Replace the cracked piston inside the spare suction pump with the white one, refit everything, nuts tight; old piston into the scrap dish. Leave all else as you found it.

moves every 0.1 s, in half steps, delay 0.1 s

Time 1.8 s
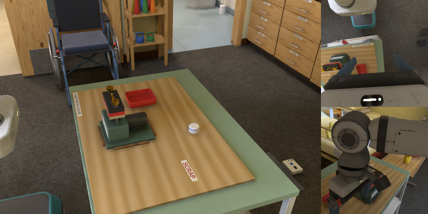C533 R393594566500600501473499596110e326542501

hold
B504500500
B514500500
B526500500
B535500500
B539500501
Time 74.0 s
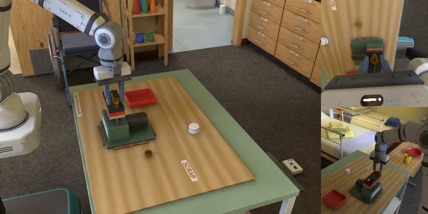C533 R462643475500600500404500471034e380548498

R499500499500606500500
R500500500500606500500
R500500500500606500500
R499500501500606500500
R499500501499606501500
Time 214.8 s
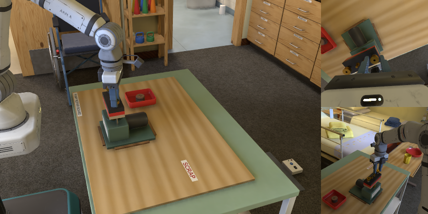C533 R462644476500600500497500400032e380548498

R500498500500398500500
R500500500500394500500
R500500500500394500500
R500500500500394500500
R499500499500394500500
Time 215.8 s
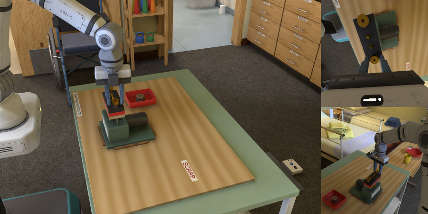C533 R462644475500600500597500525032e380548498

R500500500501394501500
R500500500501394501500
R500500500500394500500
R500500500500394500500
R499500501500394500500
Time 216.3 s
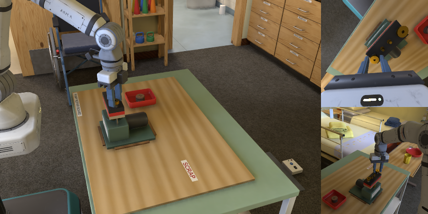C533 R462643475500600500533500594032e380548498

R500500500500394500500
R500500500500394500500
R500500500501394501500
R500500500501394501500
R500498500500394500500
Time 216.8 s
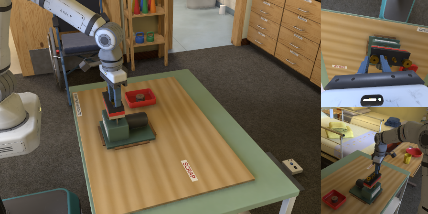C533 R462644476500600500440500580032e380548498

R500498500500394500500
R500500500500394500500
R500500500500394500500
R499500499500394500500
R499500499501394501500
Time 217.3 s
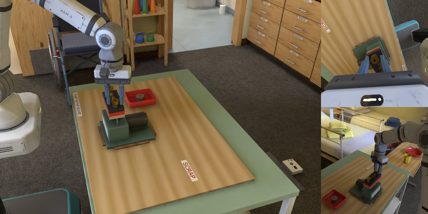C533 R462644476500600500400500494032e380548498

R500500500501400501500
R500500500501436499500
hold
hold
R501500501500500500468
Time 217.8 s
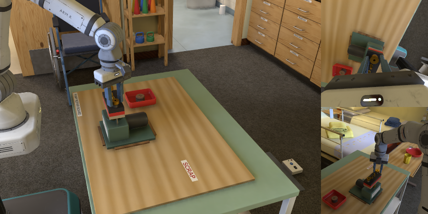C533 R462643475500600500426500433032e380548498

hold
hold
hold
hold
hold
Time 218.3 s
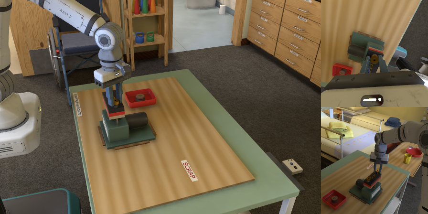C533 R462643476500600500426500433023e380548498

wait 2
R500500500500544500500
R500500500500588500500
R500500500500604500500
R500500500500606500500
R500500500500606500500
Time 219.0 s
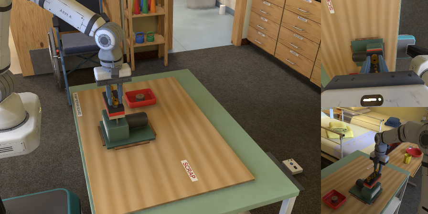C533 R462644476500600500403500477023e380548498

R500500500499606501500
R500500500499606501500
R500500500500606500500
R499500499500606500500
R499500499499606501500
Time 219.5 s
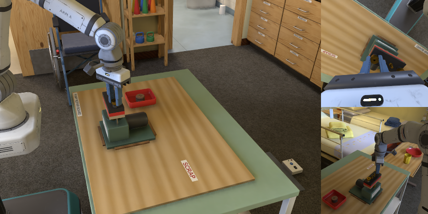C533 R462644476500600500427500568023e380548498

R499500499499606501500
R500500500500606500500
R500500500499608501500
R500500500499608501500
R500500500500606500500
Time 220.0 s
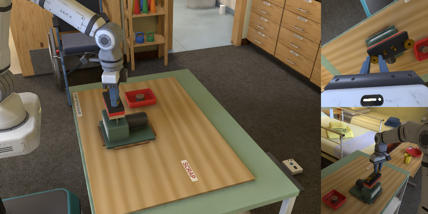C533 R462644476500600500516500599023e380548498

R500500500500606500500
R500500500499606501500
R500500500499606501500
R500500500499606501500
R500500500499606501500
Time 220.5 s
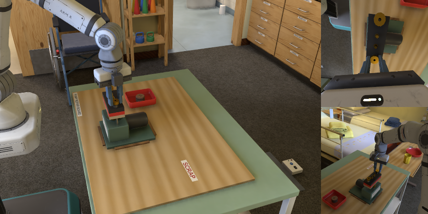C533 R462644476500600501591500541023e380548498

R500500500499606501500
R500500500499606501500
R500500500499606501500
R500500500499606501500
R500500500499606501500
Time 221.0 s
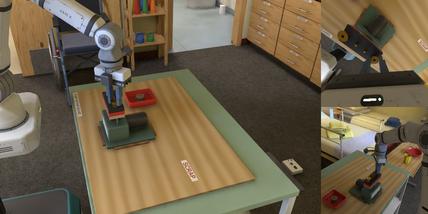C533 R462644476500600500585500447023e380548498

R500500500499606501500
R500500500499606501500
R500500500499600501500
R500500500499564501500
hold
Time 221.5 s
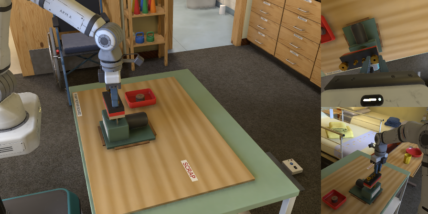C533 R462644476500600500505500400023e380548498

R500500500500504500500
hold
hold
R500500500500500500510
R500500500500500500509
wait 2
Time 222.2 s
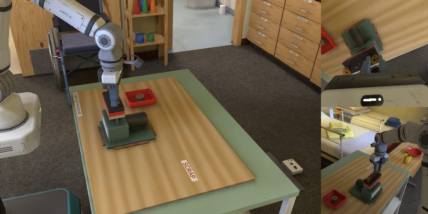C533 R462644476500600500494500400026e380548498

R500500500500492500500
R500498500500456500500
R500498500500416500500
R500500500500398500500
R500500500500394500500
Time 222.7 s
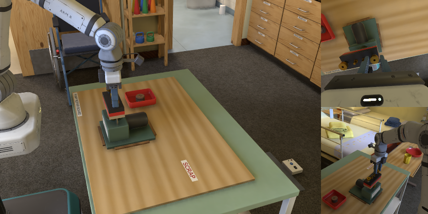C533 R462644476500600500526500403032e380548498

R500500500500394500500
R500500500500394500500
R500500500500394500500
R500500500501394501500
R500500500501394501500
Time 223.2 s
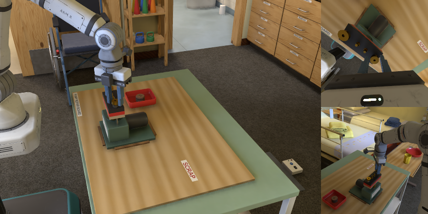C533 R462644476500600500595500468032e380548498

R499500499500394500500
R499498499500394500500
R500498500500394500500
R500500500501394501500
R500500500501394501500
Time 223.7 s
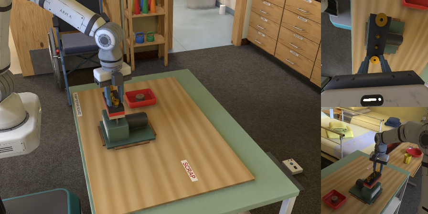C533 R462644475500600500580500561032e380548498

R500500500500394500500
R500500500500394500500
R500500500500394500500
R500500500500394500500
R500500500501394501500
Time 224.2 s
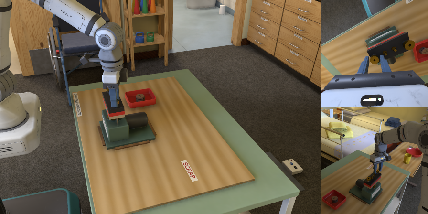C533 R462644476500600500494500600032e380548498

R500498500501394501500
R500500500500394500500
R500500500501394499500
R499500501500394500500
R500500500500394500500
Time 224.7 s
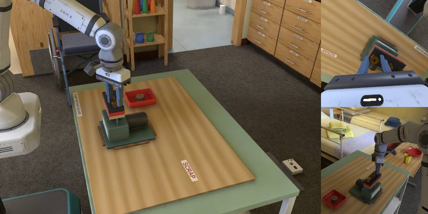C533 R462644476500600500414500550032e380548498

R500498500500394500500
R499498499500394500500
R500500500500394500500
R500500500501400501500
R500500500501436501500
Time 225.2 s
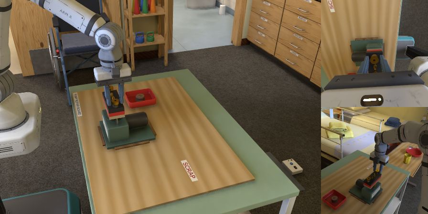C533 R462644476500600500410500456032e380548498

hold
hold
R500500500500500500468
hold
hold
